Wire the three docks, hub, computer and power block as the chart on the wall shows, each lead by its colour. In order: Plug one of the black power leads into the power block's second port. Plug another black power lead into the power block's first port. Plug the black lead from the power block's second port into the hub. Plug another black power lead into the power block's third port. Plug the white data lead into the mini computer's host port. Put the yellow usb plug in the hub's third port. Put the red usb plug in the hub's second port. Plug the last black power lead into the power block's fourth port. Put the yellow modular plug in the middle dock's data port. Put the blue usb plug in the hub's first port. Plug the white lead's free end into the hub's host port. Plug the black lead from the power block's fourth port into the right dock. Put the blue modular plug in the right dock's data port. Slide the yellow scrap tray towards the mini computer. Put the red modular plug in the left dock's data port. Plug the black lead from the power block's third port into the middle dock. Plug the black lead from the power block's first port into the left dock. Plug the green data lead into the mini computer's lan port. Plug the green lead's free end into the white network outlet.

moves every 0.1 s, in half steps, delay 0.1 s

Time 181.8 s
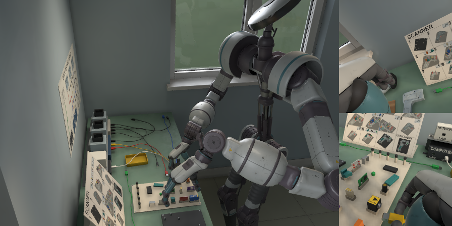C529 R516785602514591461404503474002t524541632i527572635m509555579e583720735 L515712480500600501589500546119t521514652i530370654m506370654e645683455

R457424534502532502500t502508497i502491495e526506495
R438432548502540502500t502510497i502489495e527510491
R424454561500546502500t502512496i503488494e527516483
R411470567500548502500t502514494i503486492
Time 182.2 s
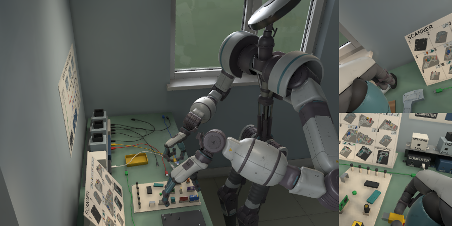C529 R507770608504591459400502495003t525541632i527572635m509556578e587721734 L515712480500600501589500546119t521514652i530370654m506370654e645683455

R409482572502548502500t502515493i503485491
R405484572503546504500t502516493i502484490e507528462
R405486572505548503500t502517493i501482490e498532458
R407486572504548501500e491536449
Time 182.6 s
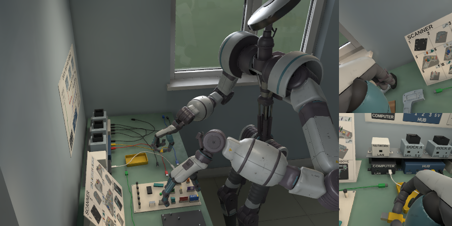C529 R488765622490591459404501527002t525542633i533572635m509556578e591725729 L515712480500600500589500546119t521514652i530370654m506370654e645683455

R407486572502548502500e484536446
R405486570503548504500e471534444
R405486570505548503500e461534442
R407484570504548501500e452532438
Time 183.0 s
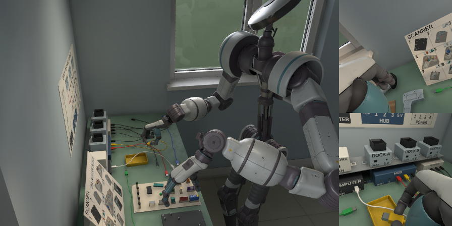C529 R469762637477591465418500557002t524542633i527572636m509556578e588732720 L515712480500600500589500546119t521513652i530370654m506370654e645683455

R407486570504548501500e444528437
R405484570504548501500e434524437
R407486570504548501500e426518438
R405484570504548501500e420512439
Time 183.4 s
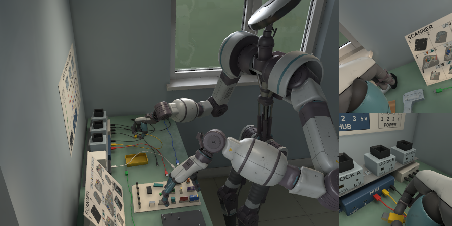C529 R450759652467591476440499580002t524541633i527572636m509556578e577737708 L515712480500600500589500546119t521514652i530370654m506370654e645683455

R405484568504548501500e411506437
R404492564506548499500e407500436
R405504558506546499500e405494434
R416520540504540499500e417492436
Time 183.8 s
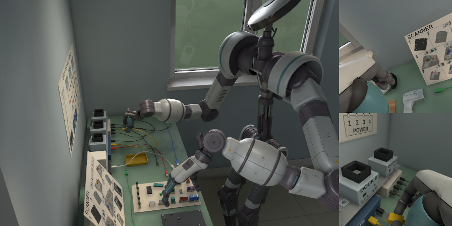C529 R431757667461592490470498595002t524541633i527572636m509556578e560739696 L515712480500600500589500546119t521514652i530370654m506370654e645683455

R434542518504532499500e437492443
R456548502502522500500
R469536498502514502500
R486522499502508502500
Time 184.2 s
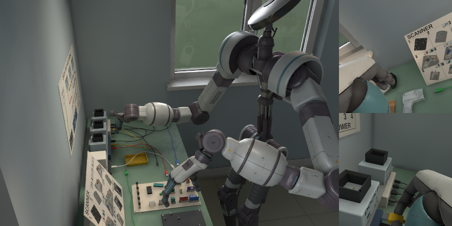C529 R416763672461592500492497600002t524541633i527572636m509556578e547737684 L514712480500600500589500546119t521514652i530370654m506370654e645683455

hold
R498500498t504514493i503486491
Rt503510496i502489494m500500499
Rt503508497i502491495
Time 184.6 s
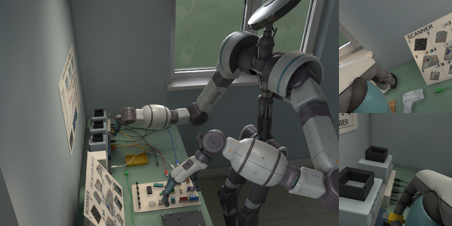C529 R415766672460592502496496600002t524541633i527572636m509556578e545737682 L515712480500600500589500546119t521514652i530370654m506370654e645683455

hold
Rm500500501
R500500500500498500500
R492500501500488500500
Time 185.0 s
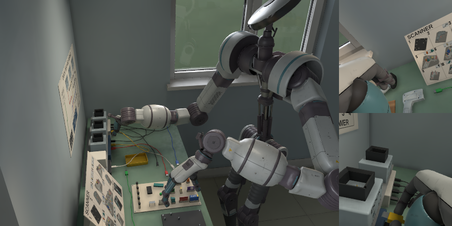C529 R414766672460592502496496600003t526541634i527572636m509556578e545737682 L515712480500600501589500546119t521514652i530370654m506370654e645683455

R486500503500478502500
R482500501498482502500t501509496
R484500499t501511495i502489494
R485498497t501510496i502490494
